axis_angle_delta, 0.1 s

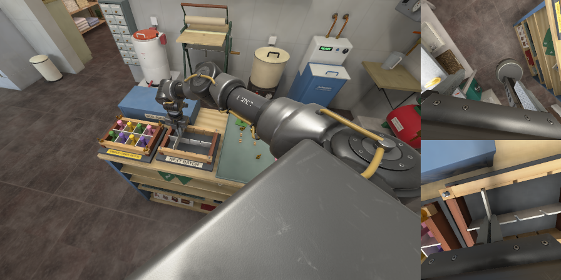R 656 -237 941, 0 0 -100, -75 -66 0, 3. L 414 481 1359, 0 0 -100, 0 -100 0, 110. Base. Head -36 53. Camera 110 -44 1607, 49 -36 -80, -59 -81 0

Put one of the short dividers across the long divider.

right position: 0.0 0.0 -1.3; rotation: -0.36 -0.90 0.25 0.1; gripper: 0.0
left position: 0.0 0.0 0.0
base: 0.0 0.0 0.0
